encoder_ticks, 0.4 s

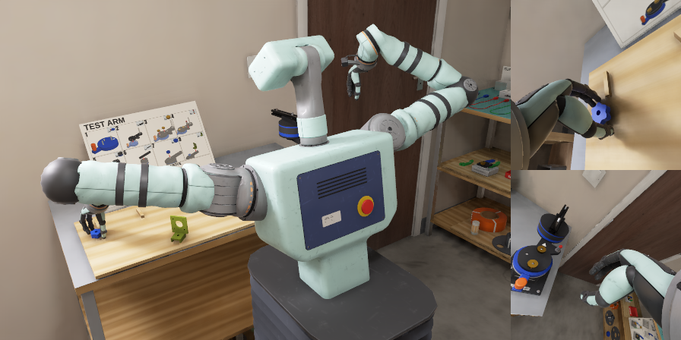R joints 147 118 -88 133 -131 131 -163, 340 -367 323, 0 0 -100, 91 -42 0, 32, tips 13 17 104, 20 61 105, 5 62 105. L joints 93 100 -104 113 69 -55 96, 498 451 28, -1 0 -100, -89 -45 1, 45, tips 12 -11 105, 20 -69 106, 6 -69 105. Torso joints 194. Base. Camera -696 574 692, 80 -44 -41, -50 -86 -5
3721,3391,1047,3559,557,3539,198,32,13,17,104,20,61,105,5,62,105,3108,3186,861,3338,2828,1417,3139,45,12,-11,105,20,-69,106,6,-69,105,194,0,0,2048

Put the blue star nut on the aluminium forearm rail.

3721,3391,1048,3559,557,3540,198,32,13,17,104,20,61,105,5,62,105,3107,3186,862,3338,2828,1418,3138,36,12,-16,105,20,-64,106,6,-64,105,193,0,0,2048
